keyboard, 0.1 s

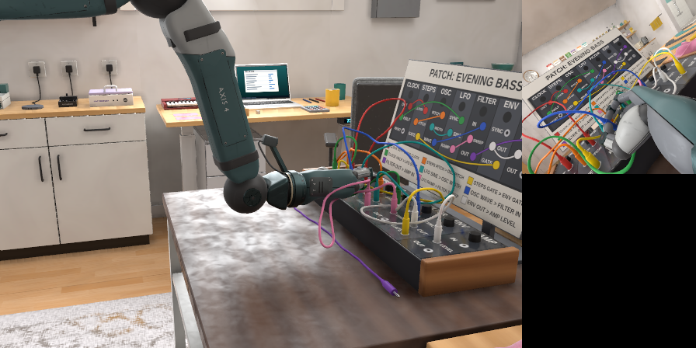R 178 281 958, 53 13 84, 85 -6 -53, 0, tips 16 37 106, 22 55 107, 6 45 63. Camera 1188, 0 28 96, 100 1 0

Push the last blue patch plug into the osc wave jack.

> w1
